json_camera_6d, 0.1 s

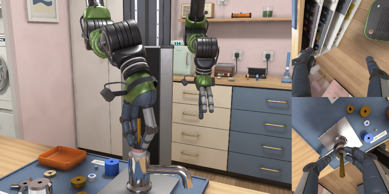R -14 98 641, 0 97 23, -56 -19 81, 18, tips 0 -18 146, 12 17 147, -12 18 146. L 214 56 1047, -2 97 -23, 3 23 97, 126, tips 0 75 145, 12 -74 147, -12 -74 147. Base. Camera 375, 0 -97 -22
{"right": {"position": [-0.014, 0.098, 0.641], "rotation": [-0.827, 0.129, -0.547, -0.562, -0.187, 0.806], "gripper": 0.018, "thumb": [0.000, -0.018, 0.146], "index": [0.012, 0.017, 0.147], "middle": [-0.012, 0.018, 0.146]}, "left": {"position": [0.214, 0.056, 1.047], "rotation": [-0.999, -0.009, 0.033, 0.030, 0.226, 0.974], "gripper": 0.126, "thumb": [0.000, 0.075, 0.145], "index": [0.012, -0.074, 0.147], "middle": [-0.012, -0.074, 0.147]}, "base": [0.000, 0.000, 0.000]}

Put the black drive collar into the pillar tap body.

{"right": {"position": [-0.014, 0.095, 0.640], "rotation": [-0.843, 0.124, -0.523, -0.537, -0.192, 0.821], "gripper": 0.024, "thumb": [0.000, -0.021, 0.146], "index": [0.012, 0.021, 0.147], "middle": [-0.012, 0.021, 0.146]}, "left": {"position": [0.214, 0.056, 1.047], "rotation": [-0.999, -0.009, 0.033, 0.030, 0.224, 0.974], "gripper": 0.126, "thumb": [0.000, 0.075, 0.145], "index": [0.012, -0.074, 0.147], "middle": [-0.012, -0.074, 0.147]}, "base": [0.000, 0.000, 0.000]}
